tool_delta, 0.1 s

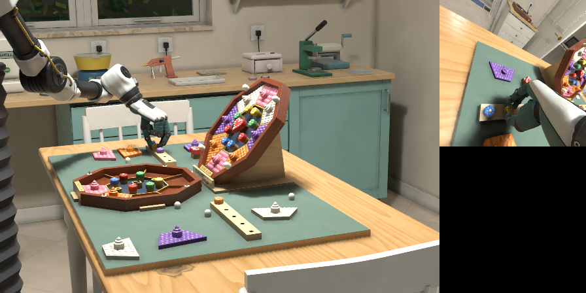R -202 503 2141, 0 100 0, 98 0 -18, 14, tips 14 32 124, 24 60 127, 6 61 125, -10 41 64, -21 39 58. Base. Camera 1331, 0 24 97, 100 2 0

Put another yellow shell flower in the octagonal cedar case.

R495502474500500500486t501510497i499492497m500496498r500500497l501500498 B500500500
